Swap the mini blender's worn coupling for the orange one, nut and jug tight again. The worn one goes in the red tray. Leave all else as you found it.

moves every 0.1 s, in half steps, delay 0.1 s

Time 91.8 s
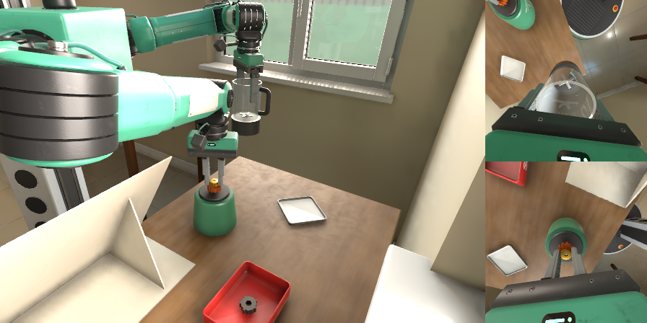C529 R487605404500600501400500505022e458527318 L507570469500600500462500593087e486520561

R498498501496470499509
R498498501498446501500
R498498501501420502500e503496503
R498498501501398502500
R498498501501388502500
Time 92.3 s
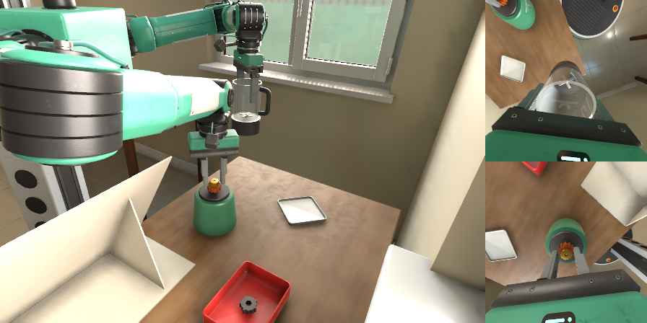C529 R487605404500600500405500468031e459526319 L507570469500600500462500593087e486520561

R496500501501384502500e500498500
R498498501500384500500
R498498501500384500500
R498496501501384502500e503496503
R496498501501384502500
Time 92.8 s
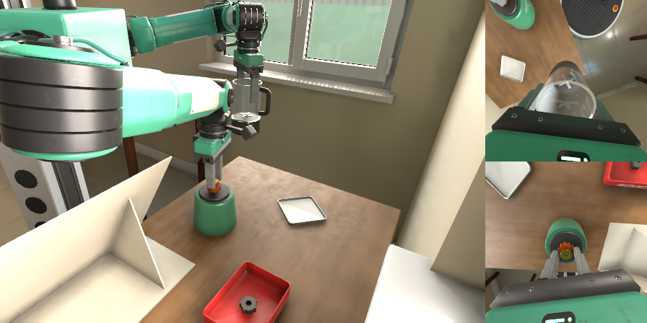C529 R487605404500600500478500403031e459526319 L507570469500600500462500593087e486521561

R498498501501386502500
R498500501501384502500e500498500
R498498501501384502500
R496498501500384500500e504496505
R498498501500384500500
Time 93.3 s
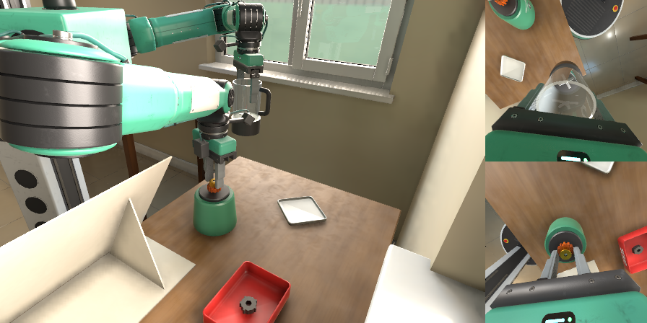C529 R487605404499600500573500431031e459525319 L507570469500600500462500593087e486521561

R498498501501384502500
R498500501501386502500e501500502
R498498501501384502500
R498498501501384502500
R498498501501384502500e504498505
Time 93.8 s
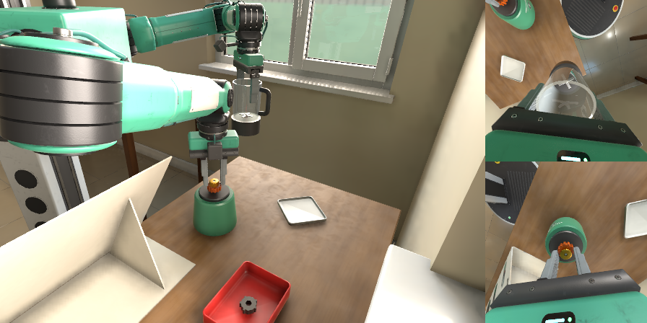C529 R487605404500600500596500528031e459524319 L507570469500600500462500593087e486521561

R498498501501386502500
R498498501501384502500
R496500501501384502500e501496504
R498498501500388500500
R498496501500406500500
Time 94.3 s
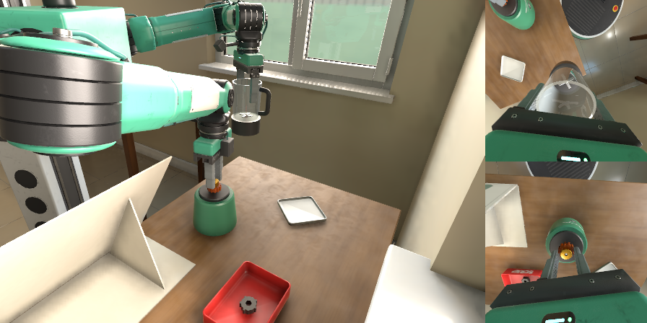C529 R487605404499600500525500597031e459524319 L507570469500600500462500593087e486520561

R498496501500430500500
R498500501500464500500
R498500501500498500484
R498498501500548500500e503498503
R498498501499590498500
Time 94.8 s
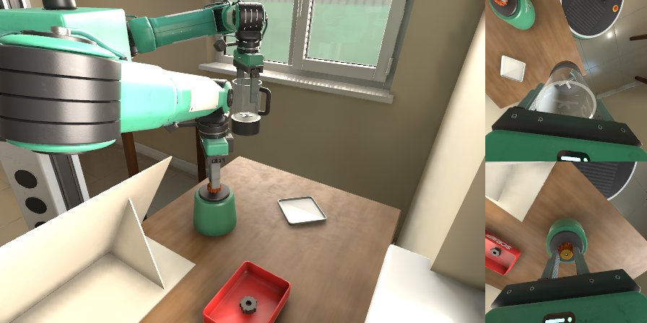C529 R487605404500600500475500597022e459524319 L507570469500600500462500593087e486521561

R498500501499612498500
R498500501499616498492e503502503
R498502501500616500500
R498504501499616498500
R498504501499616498500e503504501
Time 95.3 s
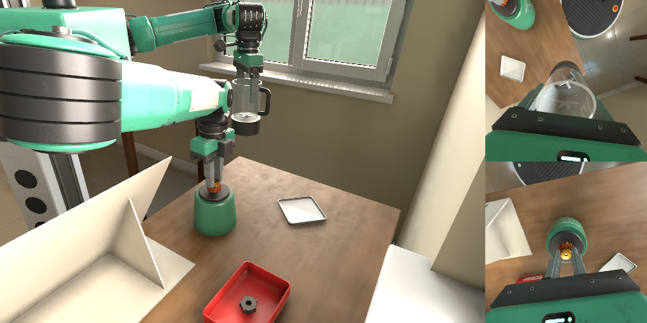C529 R487605404500600500563500578021e459524319 L507570469500600500462500593087e486520561

R498504501499616498500
R498504501499616498500
R498504501499614498500e502506499
R498504501499616498500
R498504501499616498500e503504501
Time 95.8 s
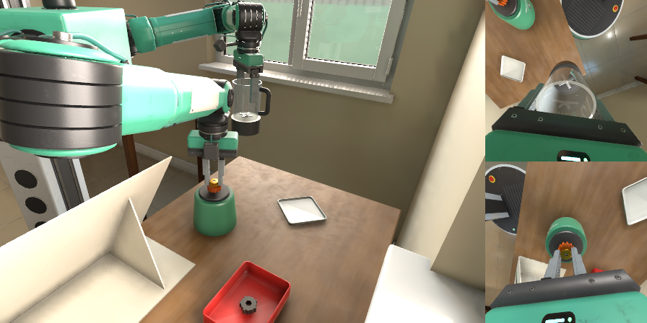C529 R487605404500600500599500485021e459525319 L507570469500600500462500593087e486521561

R498504501499616498500
R498504501499616498500
R498504501499616498500e503504503
R498504501499616496500
R498504501499614496500
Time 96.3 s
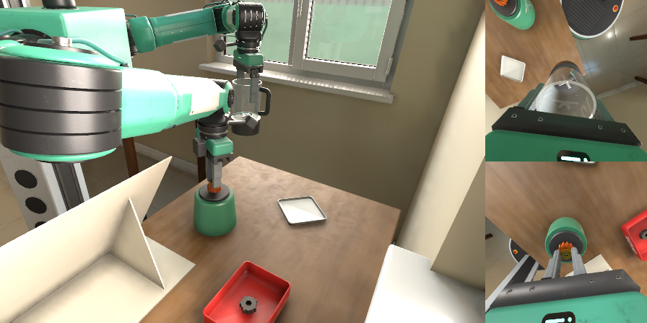C529 R487605404499600500538500407021e459526319 L507570469500600500462500593087e486520561

R498504501499616498500e503506503
R498504501500616500500
R498504501499612498500
R498504501499598498500e503504503
R498504501499580498500
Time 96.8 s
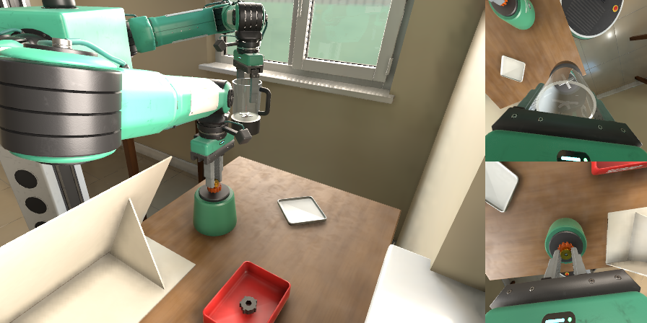C529 R487605404500600500441500419021e459527319 L507570469500600500462500593087e486520561

R498504501500558500500
R498502501500542500500
R498502501500522500500
hold
hold
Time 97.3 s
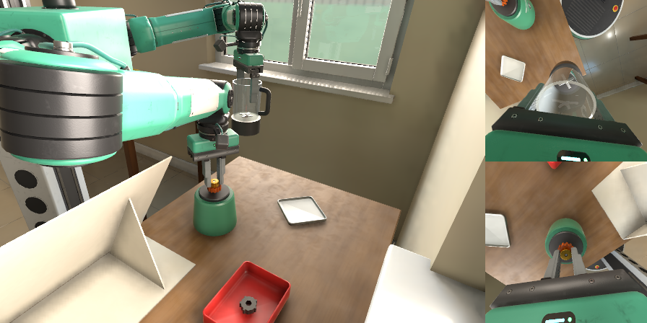C529 R487605404500600500410500456022e459527319 L507570469500600500462500593087e486520561

R498502501500516500500
R498502501500528500500
R498500501500522500500
hold
hold
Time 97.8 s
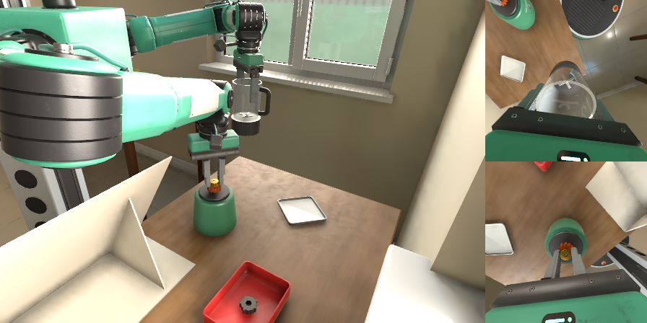C529 R487605404500600500405500468022e459527319 L507570469500600500462500593087e486520561

R498500501500516500500
R498500501500530500500
R498500501500524500500
hold
hold
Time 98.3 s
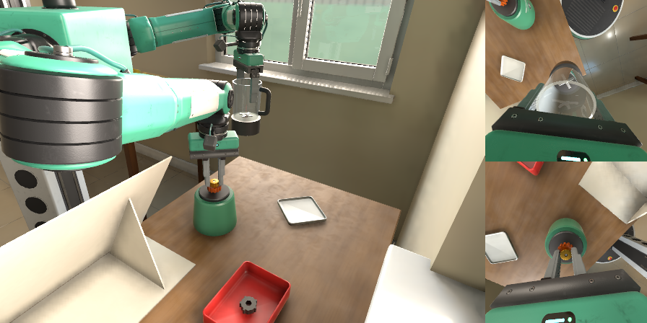C529 R487605404500600500402500481022e459528318 L507570469500600500462500593087e486520561

R498498501500502500518
R498492501e501490502
R498482501
R496474501 L497498499
R496468501 L493496487500502500500
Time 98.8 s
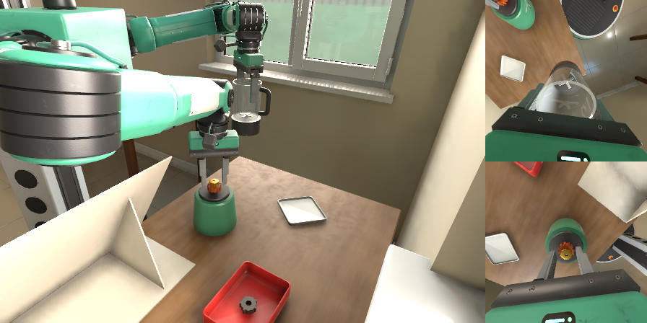C529 R487604404499600500402500482040e458526318 L507570469500600500462500593087e486521561

R500466500 L488496470500504500500
R510466492 L480496443499506498500
R523466481 L475496422499508498500
R543468466 L469496407500510500500
R564472452 L467496399500512500500e527486402
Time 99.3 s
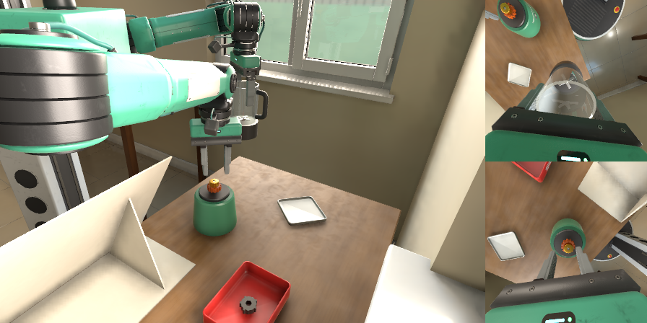C529 R489596403500600500402500482040e456523317 L503570459500600500466500594087e490520551

R578476443 L468498397500512500500
R583478439 L468498397499512498500
R583482439 L467500399499512498500
R584482439e503496503 L465498400500512500500
R585484440e510492509 L467500399498510501500
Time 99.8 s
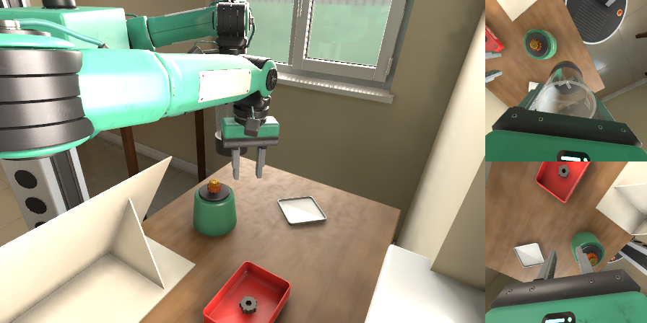C529 R509590388499600500402499482040e453522314 L495570432500600500476500597087e496518525

R585484441 L467504399498510501500
R576488446 L471508411499510498500
R564490454 L474508425499510498500
R548490466 L481510447e492504446
R529492481 L487512469497504499500e494504466
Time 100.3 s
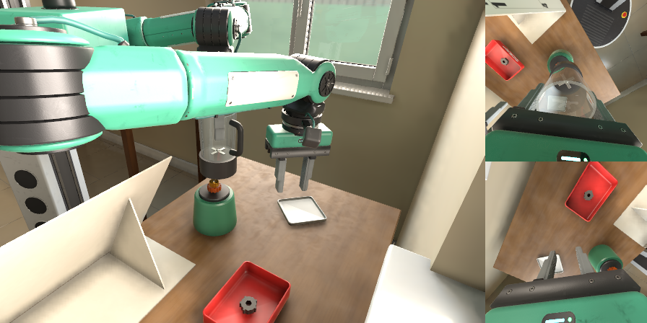C529 R530587372499600500402499483040e456522317 L488572407500600501485499599087e495519500

R518494491 L493510487
R509496497 L497506497
L498502501
hold
R498498501
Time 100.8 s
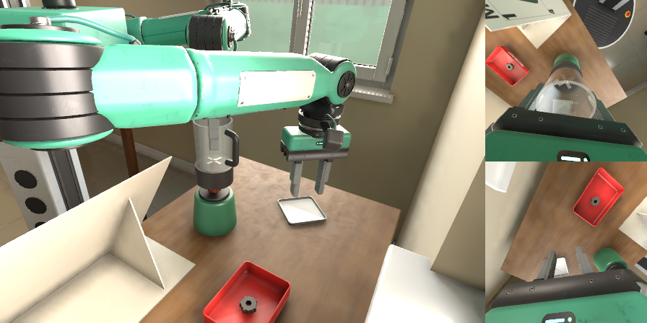C529 R536587369500600500402500482040e458522318 L486575402501600500487500599087e494520496

hold
hold
hold
hold
L497504503
L495512504
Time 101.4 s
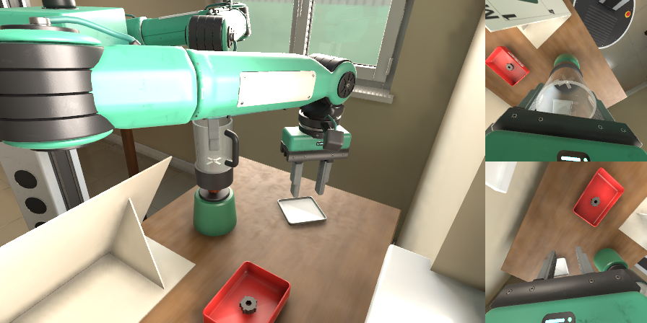C529 R536587369500600500402500483040e458522318 L486575402501600500487500599087e494520496

L495520504
L495524504
L497524503
L499520503
L499516503
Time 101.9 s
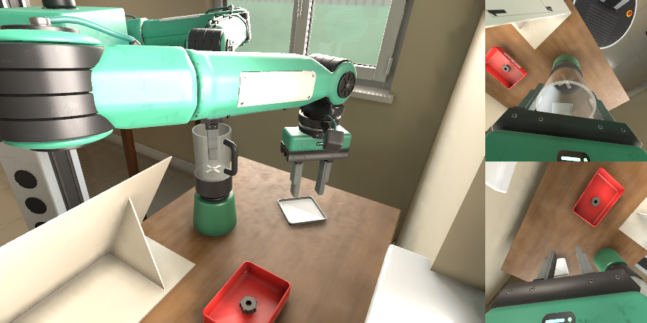C529 R536587369500600500402500483040e458522318 L486581402501600500487500599087e494523496

L497512503
L497508503500500500500
L499506503
L499504503
hold
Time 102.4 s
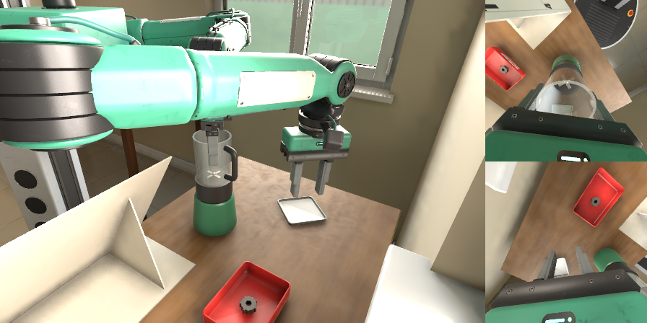C529 R536587369500600500402500483040e458522318 L486584402500600500487500599087e495525496

hold
hold
L496502501500504500500
L496506501500514500500
L494510502502536499500
L496512501502568499500
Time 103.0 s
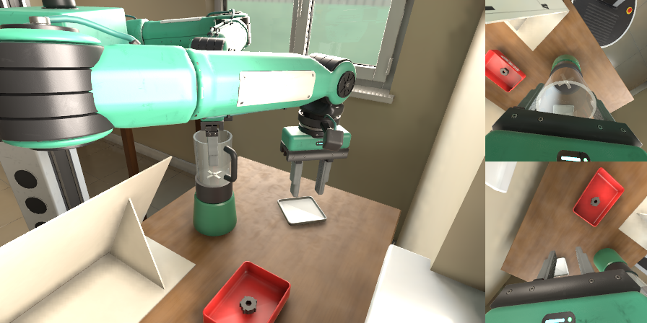C529 R536587369500600500402500483040e458522318 L486584402500600500494500600087e495526496

L496512501502590499500
L496512501502598499500
L496512501502598499500
L496512501502598499500
L496512501502594499500
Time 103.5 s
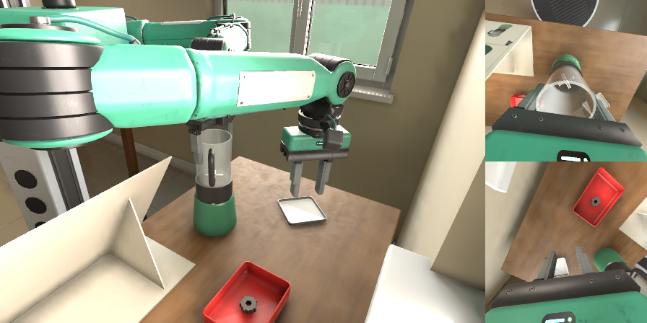C529 R536587369500600500402500483040e458522318 L486584402500600499567501574087e495529496

L496512501502580499500
L496512501502564499500
L496512501502548499500
L496512501502536499500
L496512501502528499500
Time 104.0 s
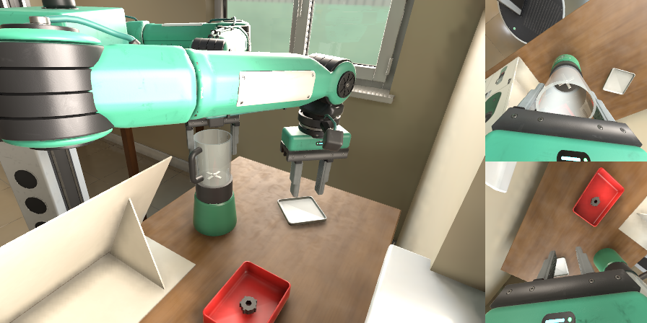C529 R536587369500600500402500483040e458522318 L486585402500600499597500525087e495531496

L496512501502522499500
L497514503502518499500
L497512503502512499500
L496514501502510499500
L496514501502510499500
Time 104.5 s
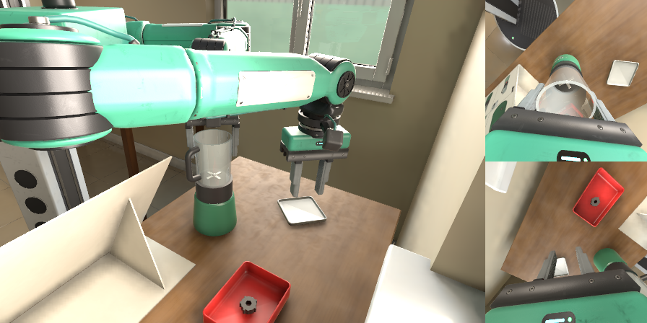C529 R536587369500600500402500483040e458522318 L486585402500600499599500512087e495531496

L497512503502510499500
L497514503502512499500
L498498501500498500500
hold
hold
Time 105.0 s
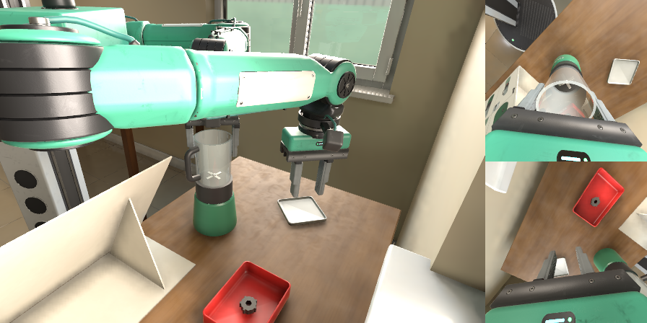C529 R536587369500600500402500483040e458522318 L486585402500600499599500511087e495532496

hold
hold
L499498503500500500517
hold
hold
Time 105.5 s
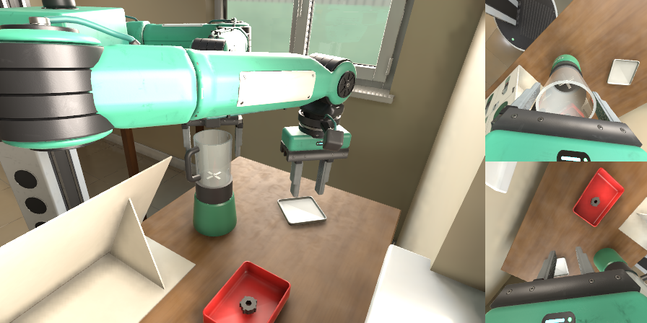C529 R536587369500600500402500483040e458522318 L486585402500600499599500511104e495532496

hold
L499492503
L497478503
L497458503
L498440501
L498430501
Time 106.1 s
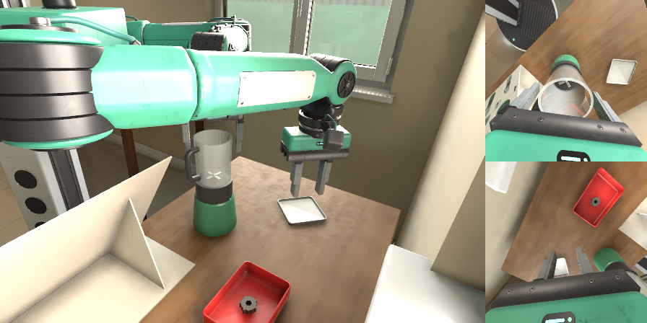C529 R536587369500600500402500483040e458522318 L486581402500600499599500511104e495529496

L496430501
L493434509
L486440520e498468511
L471448538e501472527
L455458558e504476547
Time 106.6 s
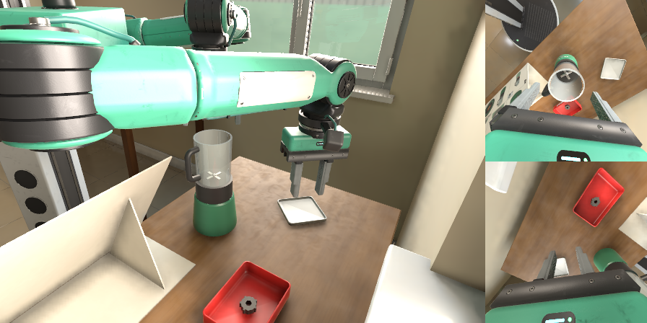C529 R536587369500600500402500483040e458522318 L485564404500600499599501511104e494521497

L447470567
L457480558
L471488538
L482494521
L487496511
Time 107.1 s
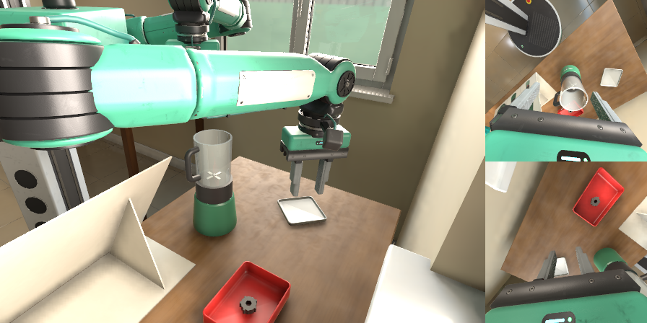C529 R536587369500600500402500483040e458522318 L475557417500600499599500511104e495516508

L494498506
hold
hold
hold
hold
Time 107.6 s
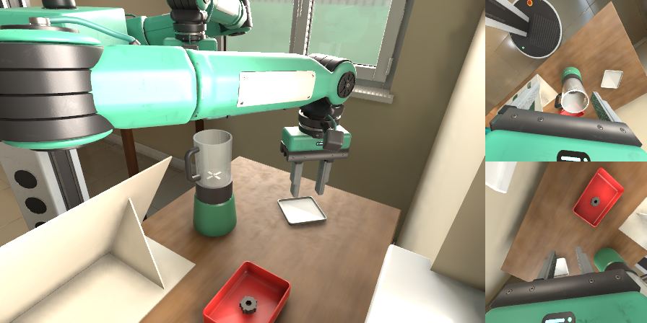C529 R536587369500600500402500483040e457522318 L474556418500600499599500511104e495516509

hold
hold
hold
hold
hold
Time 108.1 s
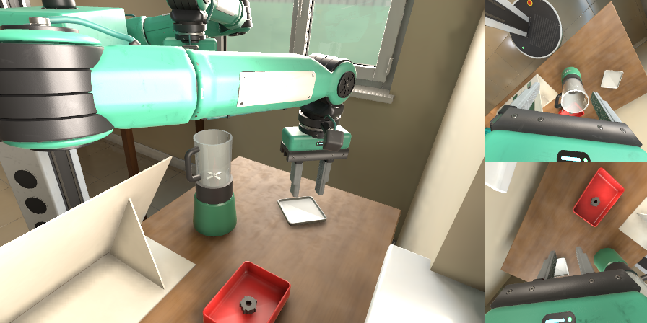C529 R536587369500600500402500483040e458522318 L474556418500600500599501511104e495516509

hold
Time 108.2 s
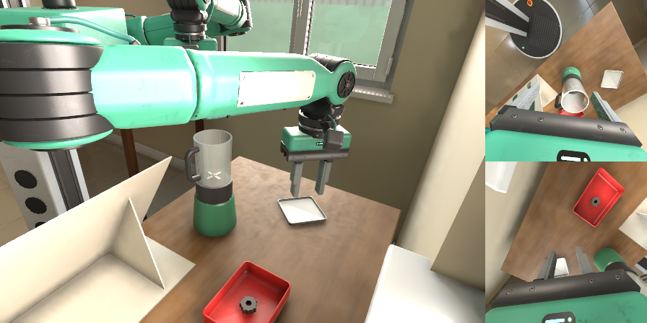C529 R536587369500600500402500483040e458522318 L474556418500600500599501511104e495516509

hold
hold
hold
hold
hold
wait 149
done
